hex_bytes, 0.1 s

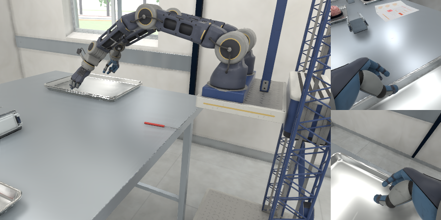R -339 360 1434, -63 77 -9, 35 39 85, 15, tips 12 20 105, 13 58 105, 5 36 63, -8 34 56. L -443 372 1184, -40 80 45, 36 -31 88, 16, tips 12 -19 105, 13 -59 105, 5 -36 63, -9 -34 56. Camera 436, 1 38 92, 100 -4 0

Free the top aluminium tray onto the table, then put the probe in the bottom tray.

8007FF800800800800D198008008008008008008008008008008008007C37E5859800800800CE7800800800800800800800800800800800800
